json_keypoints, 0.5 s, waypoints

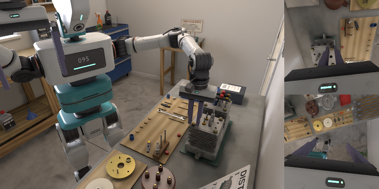R 420 -200 461, 0 0 -100, 0 -100 0, 128. L 555 287 165, 0 0 -100, -88 -47 0, 21. Base. Camera 953 -205 652, -73 46 -50, 55 83 -5
{"right": {"points": [419.7, -200.0, 580.8, 420.0, -125.9, 460.8, 419.8, -273.9, 460.7]}, "left": {"points": [555.1, 287.7, 284.7, 537.1, 277.8, 164.8, 573.2, 297.1, 164.7]}, "base": [0.0, 0.0, 0.000]}

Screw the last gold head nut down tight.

{"right": {"points": [419.9, -200.1, 580.7, 420.1, -126.0, 460.8, 420.0, -273.9, 460.6]}, "left": {"points": [554.9, 287.6, 285.2, 546.3, 282.3, 165.2, 563.6, 292.3, 165.2]}}
